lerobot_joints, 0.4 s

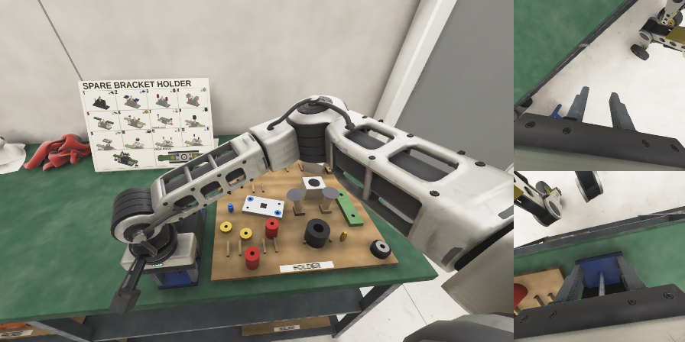R joints 87 1 -106 96 -94 75 -70, 339 67 822, 0 0 -100, 24 97 0, 58. L joints 86 100 -74 120 -84 100 -45, 291 435 978, 0 0 -100, -92 -40 0, 36. Torso joints 374. Base. Head -20 40. Camera 120 -29 1257, 72 -26 -65, -34 -94 0
{"right_j1.pos": 87.3, "right_j2.pos": 1.4, "right_j3.pos": -105.7, "right_j4.pos": 96.2, "right_j5.pos": -94.5, "right_j6.pos": 74.8, "right_j7.pos": -70.3, "right_grip.pos": 52, "left_j1.pos": 85.8, "left_j2.pos": 99.6, "left_j3.pos": -74.2, "left_j4.pos": 120.2, "left_j5.pos": -83.6, "left_j6.pos": 99.8, "left_j7.pos": -45.3, "left_grip.pos": 33, "t1.pos": 374.1, "forward.pos": 0.0, "left.pos": 0.0, "turn_left.pos": 0.0, "pan.pos": -20.0, "tilt.pos": 40.2}

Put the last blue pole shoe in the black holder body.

{"right_j1.pos": 87.2, "right_j2.pos": 1.5, "right_j3.pos": -105.8, "right_j4.pos": 96.3, "right_j5.pos": -94.6, "right_j6.pos": 74.6, "right_j7.pos": -70.2, "right_grip.pos": 66, "left_j1.pos": 85.8, "left_j2.pos": 99.6, "left_j3.pos": -74.2, "left_j4.pos": 120.2, "left_j5.pos": -83.6, "left_j6.pos": 99.8, "left_j7.pos": -45.3, "left_grip.pos": 33, "t1.pos": 374.0, "forward.pos": 0.0, "left.pos": 0.1, "turn_left.pos": 0.0, "pan.pos": -20.0, "tilt.pos": 40.2}
